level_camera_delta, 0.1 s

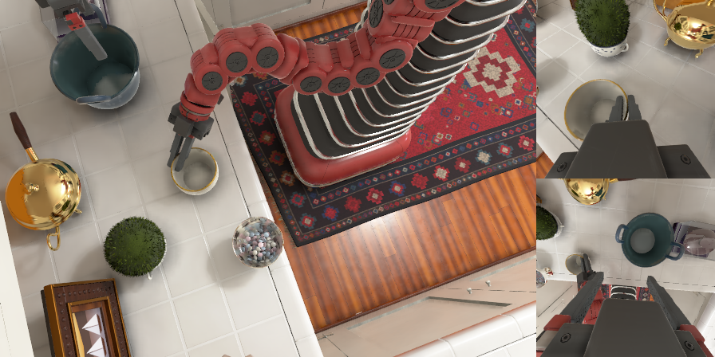R -293 648 417, 0 100 0, -34 0 94, 80. L -196 907 254, -38 71 -59, -86 -5 51, 8. Camera 963, 1 97 24, 100 -1 0

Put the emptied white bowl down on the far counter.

R500500500500500500500 L500502500500500500530
